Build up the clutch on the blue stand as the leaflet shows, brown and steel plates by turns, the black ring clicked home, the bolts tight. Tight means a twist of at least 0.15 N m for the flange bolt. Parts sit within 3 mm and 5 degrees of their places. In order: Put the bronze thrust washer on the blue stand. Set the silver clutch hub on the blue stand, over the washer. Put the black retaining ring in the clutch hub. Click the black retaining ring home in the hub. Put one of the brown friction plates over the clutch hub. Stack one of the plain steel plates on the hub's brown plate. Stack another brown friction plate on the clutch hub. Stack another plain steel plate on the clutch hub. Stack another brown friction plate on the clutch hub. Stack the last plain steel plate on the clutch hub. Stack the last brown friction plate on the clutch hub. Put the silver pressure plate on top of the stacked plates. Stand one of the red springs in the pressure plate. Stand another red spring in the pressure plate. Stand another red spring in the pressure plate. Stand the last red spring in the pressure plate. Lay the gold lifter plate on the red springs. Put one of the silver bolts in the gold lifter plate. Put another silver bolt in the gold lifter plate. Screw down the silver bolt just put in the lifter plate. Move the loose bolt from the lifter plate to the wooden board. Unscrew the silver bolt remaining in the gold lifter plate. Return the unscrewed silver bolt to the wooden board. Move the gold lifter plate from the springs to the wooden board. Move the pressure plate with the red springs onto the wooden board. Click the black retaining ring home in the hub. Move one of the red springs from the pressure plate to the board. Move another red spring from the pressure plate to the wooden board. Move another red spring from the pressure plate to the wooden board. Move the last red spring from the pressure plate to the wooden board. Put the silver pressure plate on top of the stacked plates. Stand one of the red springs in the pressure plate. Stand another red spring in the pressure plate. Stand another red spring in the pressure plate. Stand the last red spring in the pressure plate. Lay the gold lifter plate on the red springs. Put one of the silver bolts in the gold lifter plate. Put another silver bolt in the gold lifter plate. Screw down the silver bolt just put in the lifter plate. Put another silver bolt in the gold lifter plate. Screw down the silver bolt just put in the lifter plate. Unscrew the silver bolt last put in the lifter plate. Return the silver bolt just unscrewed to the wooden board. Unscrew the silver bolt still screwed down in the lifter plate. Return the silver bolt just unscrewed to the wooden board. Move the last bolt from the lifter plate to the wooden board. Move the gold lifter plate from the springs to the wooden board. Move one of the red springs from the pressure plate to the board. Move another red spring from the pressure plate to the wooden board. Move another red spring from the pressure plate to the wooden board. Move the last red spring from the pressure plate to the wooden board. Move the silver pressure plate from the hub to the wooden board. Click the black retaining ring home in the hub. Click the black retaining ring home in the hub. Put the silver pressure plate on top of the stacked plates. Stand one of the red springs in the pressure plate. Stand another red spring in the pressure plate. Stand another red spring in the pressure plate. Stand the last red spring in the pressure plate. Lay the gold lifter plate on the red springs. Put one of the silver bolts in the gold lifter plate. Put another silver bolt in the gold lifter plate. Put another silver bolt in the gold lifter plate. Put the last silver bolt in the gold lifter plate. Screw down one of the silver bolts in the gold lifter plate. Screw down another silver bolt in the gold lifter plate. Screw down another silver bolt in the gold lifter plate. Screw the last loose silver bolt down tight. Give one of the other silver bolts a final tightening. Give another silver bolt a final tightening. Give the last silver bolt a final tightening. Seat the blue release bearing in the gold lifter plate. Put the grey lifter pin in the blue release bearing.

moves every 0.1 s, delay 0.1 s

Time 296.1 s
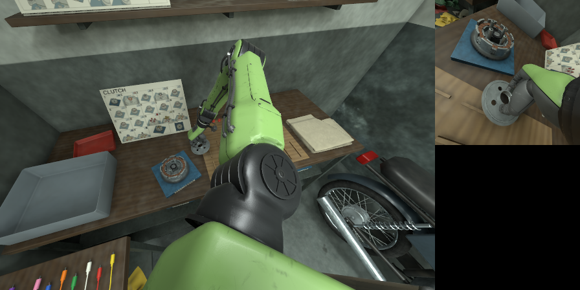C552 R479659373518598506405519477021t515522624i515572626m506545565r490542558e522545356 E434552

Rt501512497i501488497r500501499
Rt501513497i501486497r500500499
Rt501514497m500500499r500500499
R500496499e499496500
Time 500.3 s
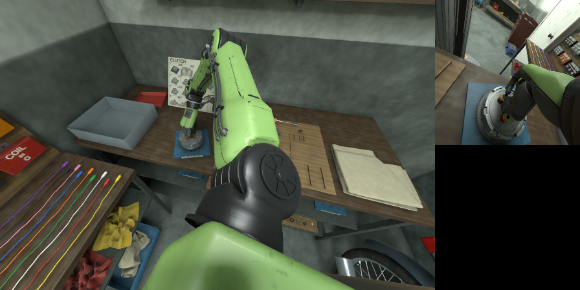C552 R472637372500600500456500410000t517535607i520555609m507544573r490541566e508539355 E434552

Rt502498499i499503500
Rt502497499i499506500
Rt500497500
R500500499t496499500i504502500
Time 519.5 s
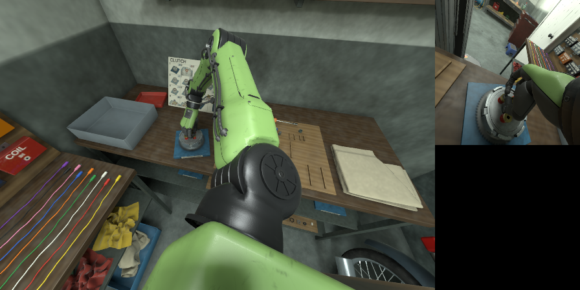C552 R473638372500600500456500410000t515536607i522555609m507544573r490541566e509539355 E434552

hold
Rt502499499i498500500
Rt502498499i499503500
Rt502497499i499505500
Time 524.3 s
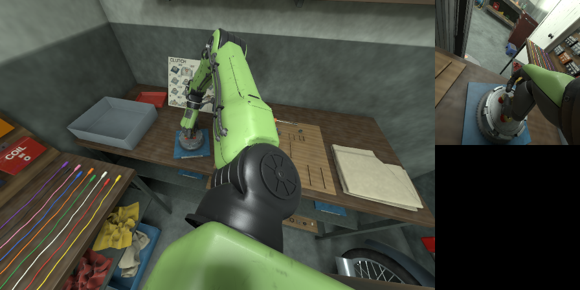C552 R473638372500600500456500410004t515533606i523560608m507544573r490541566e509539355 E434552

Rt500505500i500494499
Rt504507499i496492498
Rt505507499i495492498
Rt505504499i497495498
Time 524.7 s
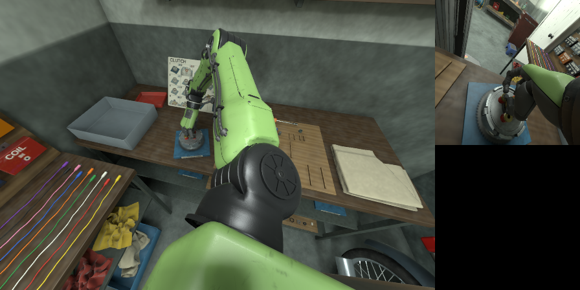C552 R473638372500600500456500410000t510537606i526553608m507544573r490541566e509539355 E434552

hold
Ri497495497
Rt505504498
hold
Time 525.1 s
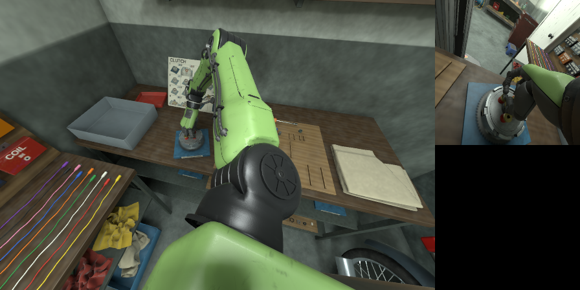C552 R473638372500600500456500410000t511537607i526553609m507544573r490541566e509539355 E434552

Ri497495497
Rt504505497
hold
hold
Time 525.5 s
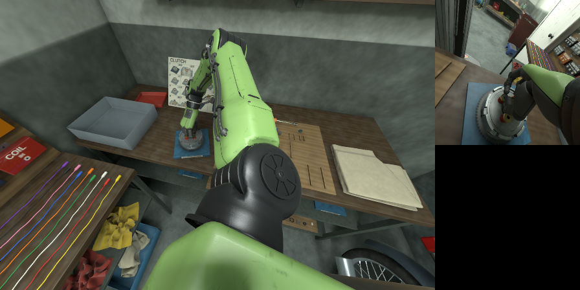C552 R473638372500600500456500410000t514536608i524554609m507544573r490541566e509539355 E434552

Rt500504497i499497497
Rt498500499i501501499
Rt496498499i502504499
Rt498497500
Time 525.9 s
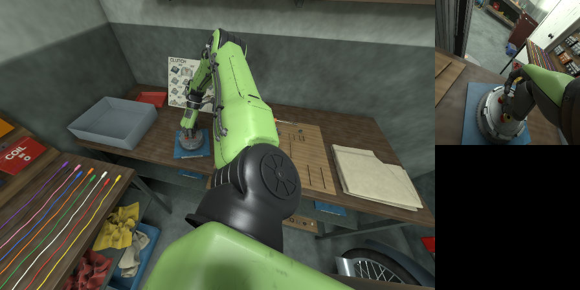C552 R473638372500600500456500410000t514536607i524554608m507544573r490541566e509539355 E434552

Rt501497500i499504500
Rt504498500i496503500
Rt506499500i495502500
Rt499500500i501500500
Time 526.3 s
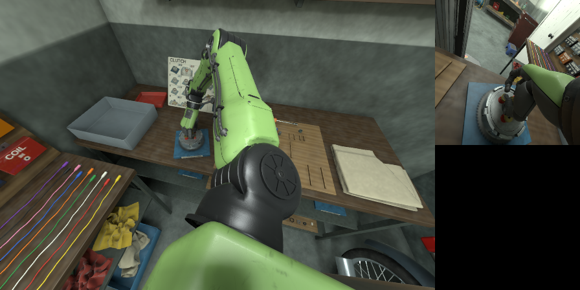C552 R473638372500600500456500410003t514533606i524559608m507544573r490541566e509539355 E434552

Rt499500500i500501500
Rt501499500i498503500m500499501
Ri495503500
hold
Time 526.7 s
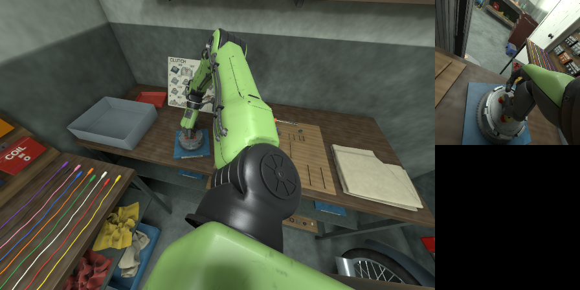C552 R473638372500600500456500410004t515533606i522561608m507544573r490541566e509539355 E434552

R500501499
hold
hold
hold
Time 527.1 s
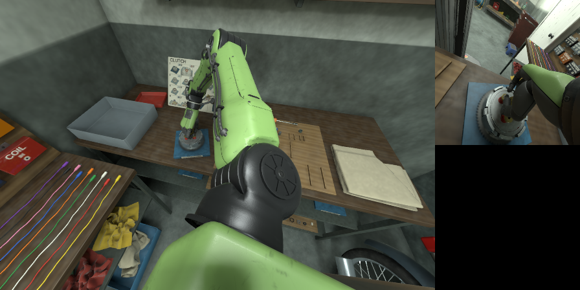C552 R473638372500600500456500410006t517532606i518562608m507543574r490541566e509539355 E434552

Rt500505500i500495500
hold
Ri500495500
Rt500498500i501495500
Ri501495500
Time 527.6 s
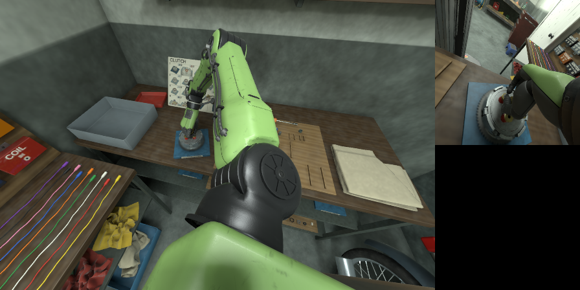C552 R473638372500600500456500410000t517535607i518557608m507543574r490541566e509539355 E434552

Ri500497500
Rt500501499i500498498m499500499
R500500501t501504498i501497497m500500497r500500497
Rt501504498
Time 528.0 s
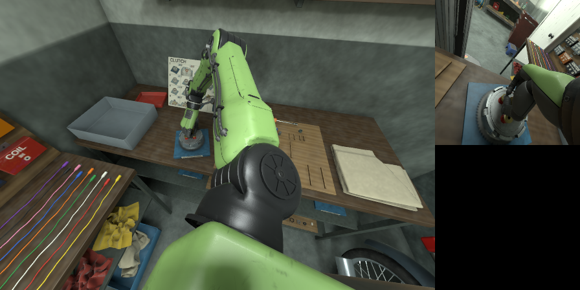C552 R473638372500600500456500410000t517534606i519555608m506543574r490541566e509539355 E434552

Rt501505498i501495497m500500497r500500497
Rm500500497r500500497
Rm500500497
Rm500500497r500500497
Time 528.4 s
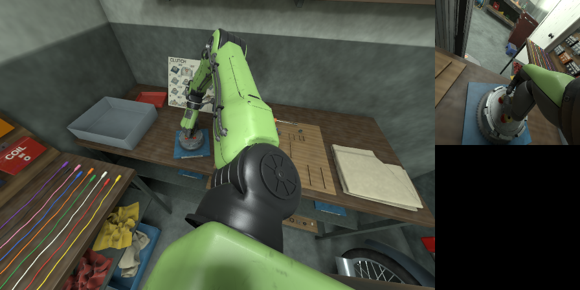C552 R473638372500600500456500410000t518534606i519555608m506543570r490541561e509539355 E434552

Rt500504498m500500497r500500497
hold
Rm500500497r500501497
hold
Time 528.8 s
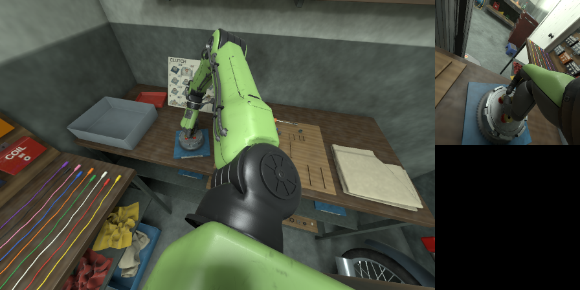C552 R473638372500600500456500410000t518535606i519555608m507543566r490541558e509539355 E434552

hold
Rm500501498r500501499
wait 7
Ri501497498m500500501r500500501
Rt500499500i500504500m500500502r500499502
Rt500498500i501505500m500500503
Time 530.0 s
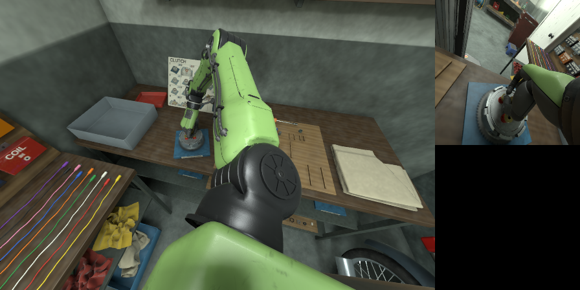C552 R473638372500600500456500410000t518535606i519556608m507544563r490543556e509539355 E434552

Rt497498500i503504500r500499502
Rt493499500i506500500m500500502r500500502
Rt491501500i507497500m500500502r500500502
Rt493502500i505496500r500500502
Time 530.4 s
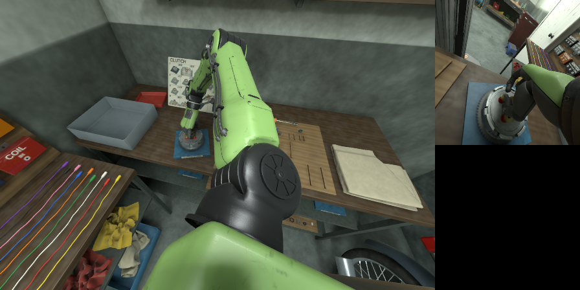C552 R473638372500600500456500410003t513533606i524559608m507544566r490542559e509539355 E434552

Rt498503500i502496500m500500502
Rt502506499i498494498r500500501
Rt504508498i496492497r500500501
Rt505506499i496494498
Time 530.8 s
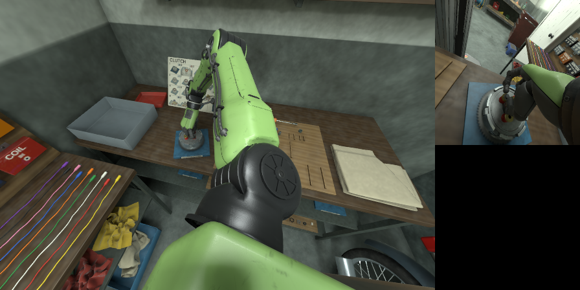C552 R473638372500600500456500410000t511537606i526553607m507544568r490542561e508539355 E434552

Rt504504499m500500501
Rt504504498
Rt504504497i496496497
Rt504504497r500500501
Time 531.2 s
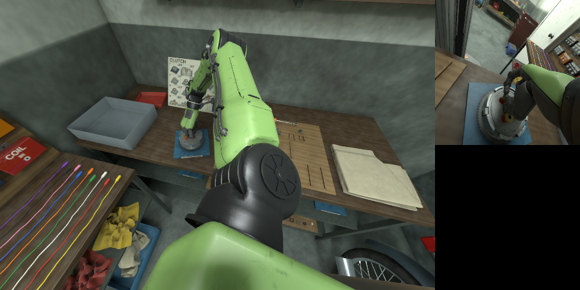C552 R473638372500600500456500410000t513537607i525553609m507544569r490541561e508539355 E434552

Rt505504497i496496497
Rt505505497
hold
Rt503506497
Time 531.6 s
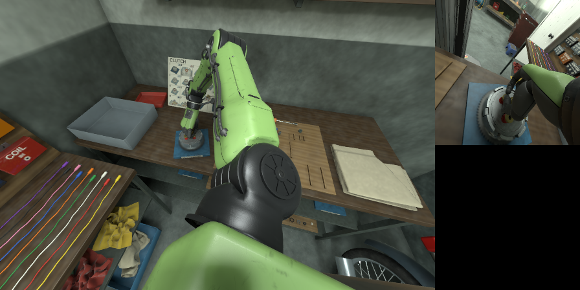C552 R473638372500600500456500410000t518535607i520555609m507544569r490541562e508539355 E434552

Rt500499499i499500499
Rt500498499i499503499
Rt500497499i499505499
Rt498498500i501504500
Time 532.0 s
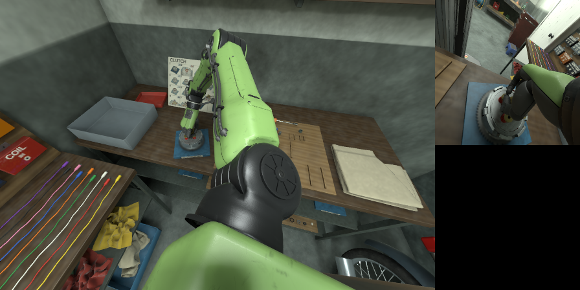C552 R473638372500600500456500410001t519534606i519557608m507544569r490541562e509539355 E434552

Rt494499500i505501500
Rt491501500i508498500
Rt491502500i508497500
Rt495502500i504496500
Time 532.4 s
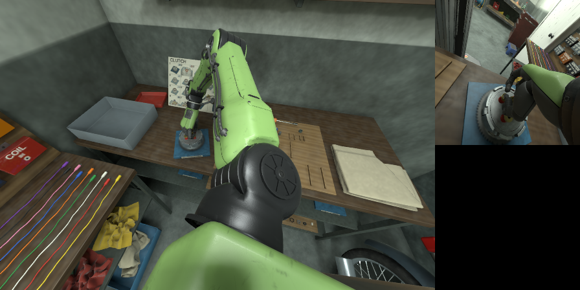C552 R473638372500600500456500410003t512533606i525559608m507544569r490541562e508539355 E434552

Rt500505500i499494499
Rt503507499i496492498
Rt504508498i495492497
Rt504504499i496495498
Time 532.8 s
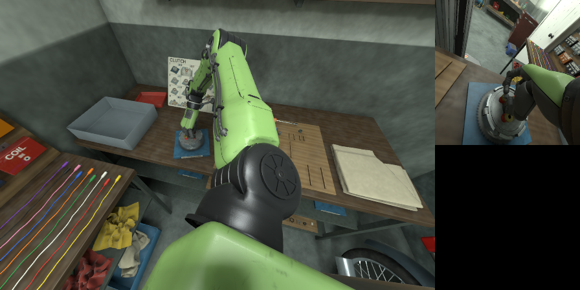C552 R473638372500600500456500410000t511537606i526553608m507544569r490541562e509539355 E434552

Rt504504498
Rt505504497i497496497
Ri497496497
Rt504504497i497496497
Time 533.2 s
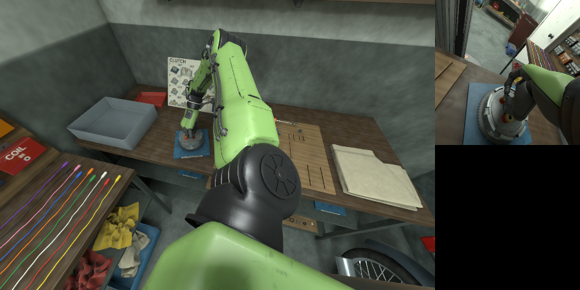C552 R473638372500600500456500410000t514536607i524553608m507544569r490541562e508539355 E434552

Rt504505497i497496497
Rt505505497
hold
hold
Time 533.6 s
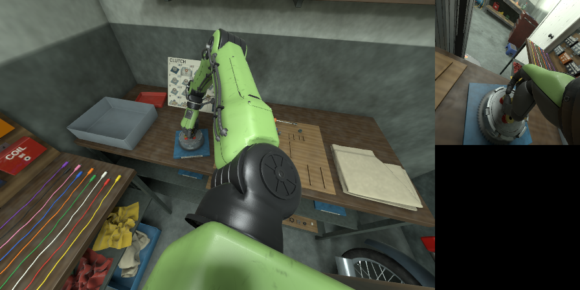C552 R473638372500600500456500410000t518535607i520555609m507544569r490541562e508539355 E434552

Rt500499500i499502500
Rt499498499i498505500
Ri499505500
Rt496498500i503503500
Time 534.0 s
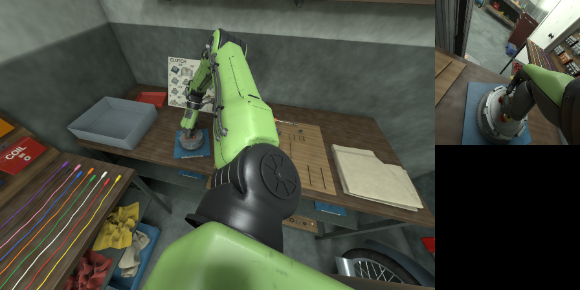C552 R473638372500600500456500410002t519534606i518558608m507544569r490541562e509539355 E434552

Rt492500500i507499500
Rt490501501i509497500
Rt493502500i506496500
Rt498504500i501495499
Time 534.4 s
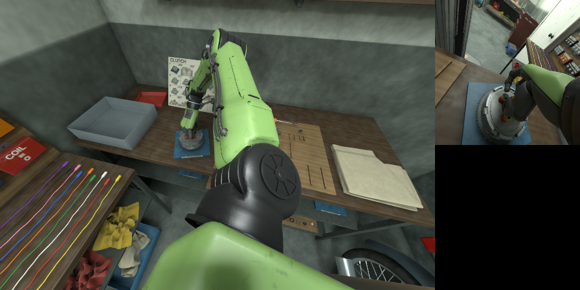C552 R473638372500600500456500410002t511534606i526558608m507544569r490541562e508539355 E434552

Rt502506499i497493498
Rt504508498i495492497
Rt504505499
Rt504504498
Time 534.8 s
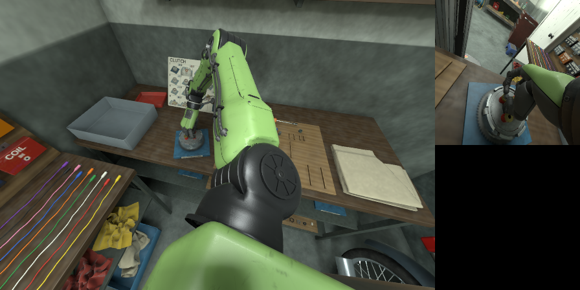C552 R473638372500600500456500410000t512537607i525553608m507544569r490541562e508539355 E434552

Ri497496497
Rt504504497i496496497
Rt504504497
Rt505504497i497496497
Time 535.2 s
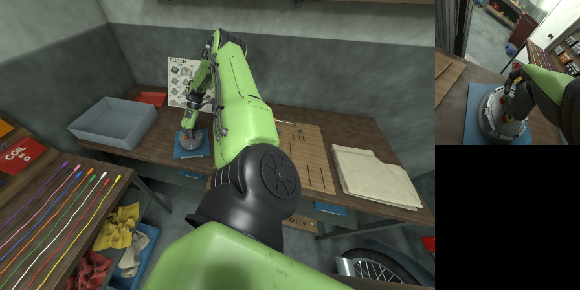C552 R473638372500600500456500410000t514536607i523554608m507544569r490541562e508539355 E434552

Rt505505497i497496497
Rt505506497
hold
Rt500499500i500501500
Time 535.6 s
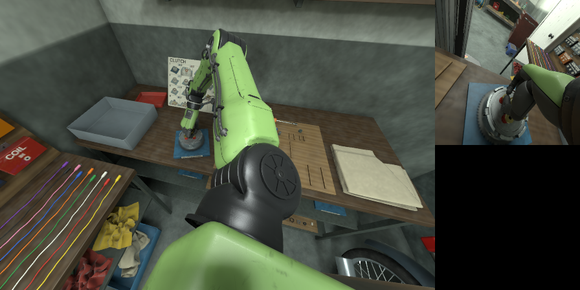C552 R473638372500600500456500410000t520535607i519555608m507544569r490541562e508539355 E434552

Rt500498499i500504500
Rt499497499i499505500
Rt497498500i502504500
Rt493499500i506500500
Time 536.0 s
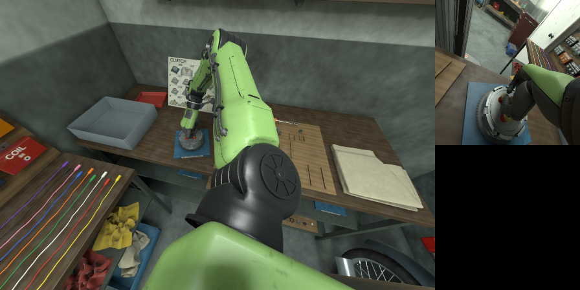C552 R473638372500600500456500410004t519533606i518559608m507544569r490541562e509539355 E434552

Rt491501501i509497500
Rt491502500i507496500
Rt496503500i503496499
Rt500505499i498494498
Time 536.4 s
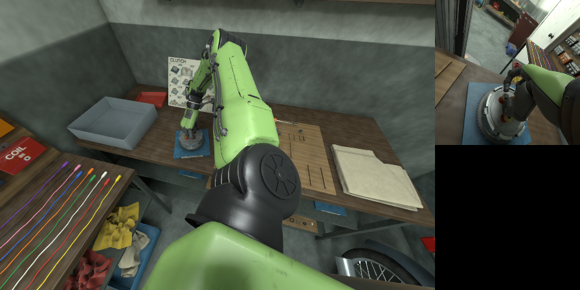C552 R473638372500600500456500410002t510534606i527557608m507544569r490541562e508539355 E434552

Rt503508498i495492497
Rt505506498
hold
hold
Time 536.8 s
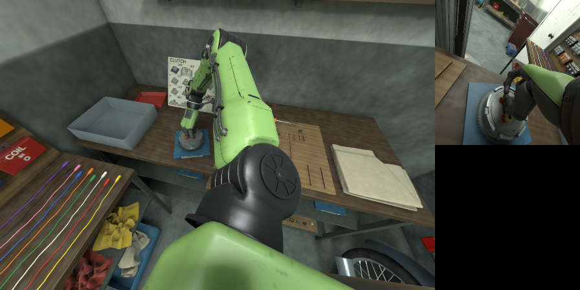C552 R473638372500600500456500410000t512537607i525553608m507544569r490541562e508539355 E434552

Rt504504498i497496498
Rt504504497
Rt505504497i496496497
Rt505505497i497496497
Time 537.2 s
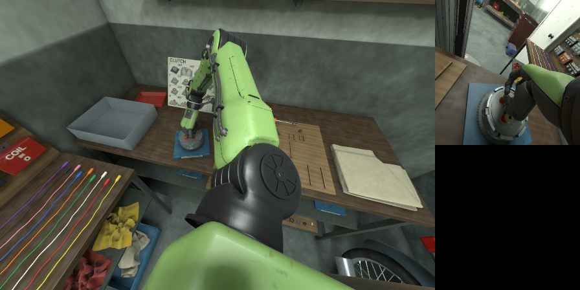C552 R473638372500600500456500410000t515536607i523554608m507544569r490541562e508539355 E434552

hold
Rt503506497
Rt500500499i499500500
Rt500499499i499503500
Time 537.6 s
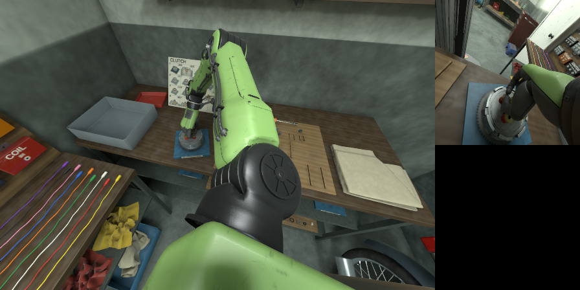C552 R473638372500600500456500410000t519535607i520555608m507544569r490541562e509539355 E434552

Rt500497499i499505499
Rt498497500i500504500
Rt495498500i504502500
Rt491501500i507499500
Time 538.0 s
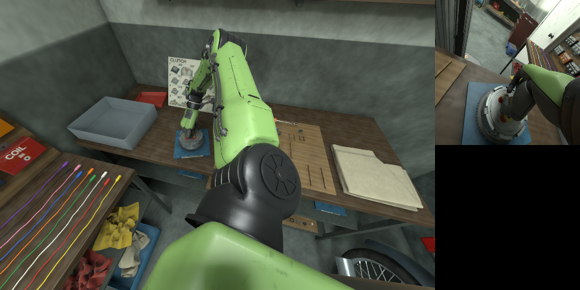C552 R473638372500600500456500410004t518533606i519560608m507544569r490541562e509539355 E434552

Rt490502500i508497500
Rt494503500i505496500
Rt499504500i500494499
Rt502507499i496493498
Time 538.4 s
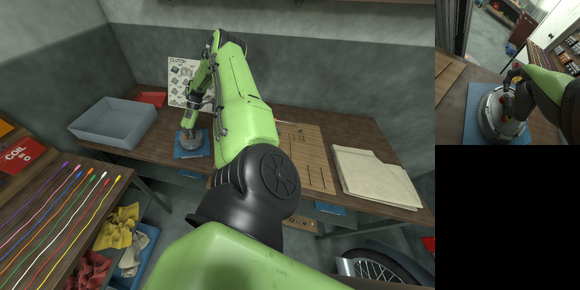C552 R473638372500600500456500410001t510534606i527556608m507544569r490541562e508539355 E434552

Rt504508498i495492497
Rt504505498i497495498
Rt505504498
Ri497496497
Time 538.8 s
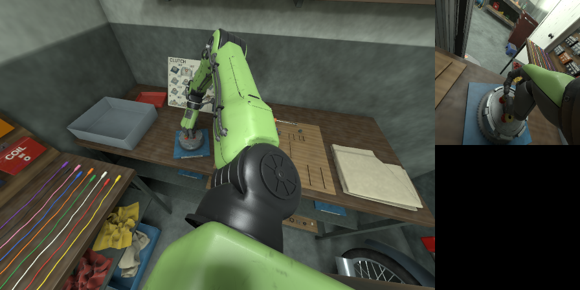C552 R473638372500600500456500410000t512537607i525553608m507544569r490541562e508539355 E434552

Rt505504497
Ri496496497
Rt505505497
Rt505505497i497496497
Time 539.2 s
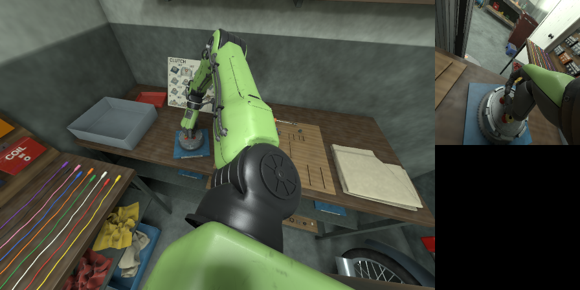C552 R473638372500600500456500410000t515535607i522554608m507544569r490541562e508539355 E434552

hold
Rt503506497
Rt500499500i500501500
Rt499498499i499504500
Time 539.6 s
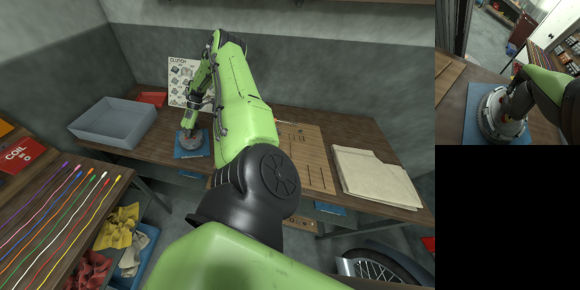C552 R473638372500600500456500410000t520535606i519555608m507544569r490541562e509539355 E434552

Rt499497500i500505500
Rt496498500i502504500
Rt493499500i507500500
Rt490501500i509497500
